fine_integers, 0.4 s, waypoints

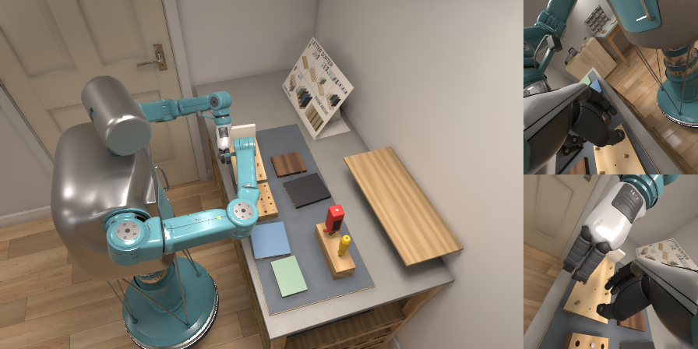R 454 163 139, 0 0 -100, 33 94 0, 30, tips 15 24 125, 21 70 126, 4 70 125. L 380 211 140, 0 1 -100, 6 100 1, 30, tips 15 -24 125, 22 -69 125, 4 -69 125. Base. Camera 261 -763 1219, 17 61 -78, 96 -27 0
45367,16321,13901,-5280,-30958,-14,3035,1525,2420,12467,2110,6959,12567,428,6951,12526,37959,21121,14004,955,31381,119,3018,1484,-2384,12458,2158,-6917,12523,425,-6889,12517,0,0,0

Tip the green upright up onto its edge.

45415,16445,13829,-5280,-30954,20,3077,1539,2422,12467,2090,6979,12592,423,6951,12585,38014,21245,13955,955,31388,88,3005,1501,-2374,12478,2160,-6897,12519,437,-6972,12585,-584,-1996,7
